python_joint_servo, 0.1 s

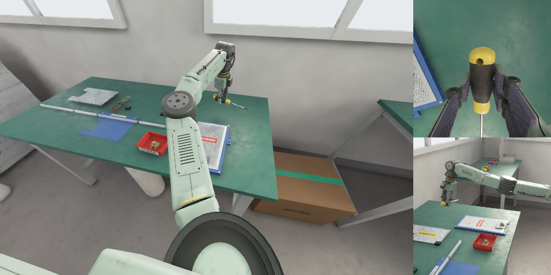R joints -34 100 84 50 -91 -92 87, 927 97 111, 16 1 -99, 96 -25 15, 32. Torso joints 560. Base. Head 13 47. Camera 234 19 529, 67 16 -73, 23 -97 0
arm.servo_j([-0.590, 1.745, 1.471, 0.880, -1.585, -1.606, 1.521])
arm.gripper.move(0.032)
torso.move(0.560)
base.move(0.000, 0.000, 0.000)
head.move(0.231, 0.818)

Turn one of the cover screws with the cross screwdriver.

arm.servo_j([-0.678, 1.736, 1.431, 1.055, -1.531, -1.503, 1.744])
arm.gripper.move(0.000)
